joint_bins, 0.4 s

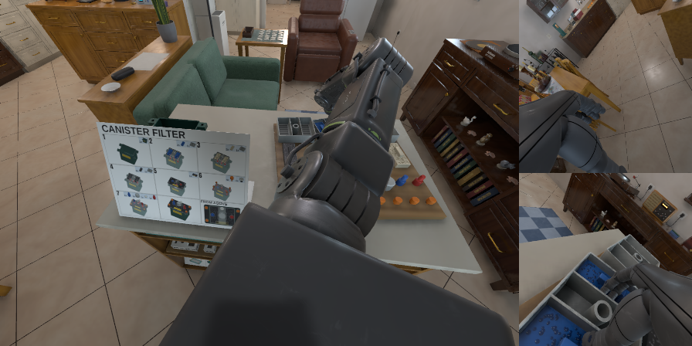R joints 28 102 -88 61 89 -49 117, 103 -815 879, 7 -8 -99, -78 -63 0, 50, tips 13 8 105, 20 70 106, 5 70 105, -8 34 55, -18 33 50. L joints -19 135 38 104 109 -59 44, 514 242 1244, 0 0 -100, -100 0 0, 81, tips 13 10 103, 18 -89 104, 3 -90 105, -11 -90 102, -24 -88 86. Torso joints 740. Base. Head -63 52. Camera 86 -69 1404, 28 -55 -78, -89 -45 0

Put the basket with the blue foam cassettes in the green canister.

128 127 128 126 129 128 127 140 128 130 128 128 126 128 128 124 128 128 128 128 128 128 128 128 129 128 128 128 128 128 255 128 128 128 128 128 128 128 128 128 128 128 128 128 128 128 128 128 128 128 128 128
